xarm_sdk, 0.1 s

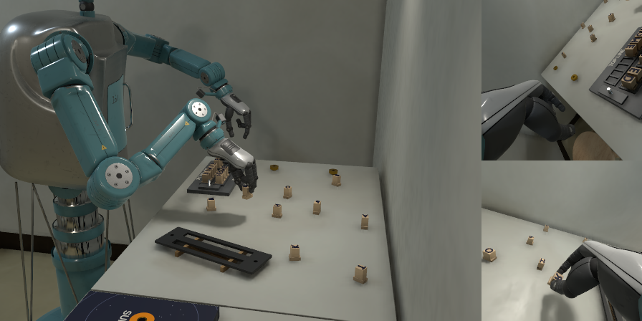R 494 -192 83, 22 18 -96, 74 -68 5, 4, tips 15 32 124, 16 58 125, 6 44 67. L 477 297 82, 0 0 -100, -91 42 0, 19, tips 15 -23 124, 15 -71 126, 6 -43 74. Base. Camera 460 -1396 564, 1 95 -32, 100 -2 0
right.set_servo_cartesian([493.5, -191.5, 83.1, 177.3, -16.4, 48.2])
right.set_gripper_position(33)
right.move_thumb(14.9, 32.0, 124.2)
right.move_index(15.8, 57.7, 125.4)
right.move_middle(6.4, 43.8, 67.0)
left.set_servo_cartesian([477.3, 296.7, 82.4, -179.9, -0.1, -114.9])
left.set_gripper_position(172)
left.move_thumb(14.9, -22.6, 124.4)
left.move_index(15.3, -70.7, 125.7)
left.move_middle(6.5, -43.2, 73.6)
base.move(0.0, 0.0, 0.0)

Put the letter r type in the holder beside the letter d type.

right.set_servo_cartesian([487.5, -142.2, 83.2, 176.2, -17.6, 67.0])
right.set_gripper_position(0)
right.move_thumb(15.9, 45.4, 120.3)
right.move_index(17.6, 45.6, 121.2)
right.move_middle(6.4, 43.8, 64.0)
left.set_servo_cartesian([477.4, 296.7, 82.4, -179.9, -0.1, -114.9])
left.set_gripper_position(168)
left.move_thumb(15.0, -22.0, 124.4)
left.move_index(15.3, -70.4, 125.7)
left.move_middle(6.5, -43.4, 73.6)
base.move(0.1, 0.0, 0.0)
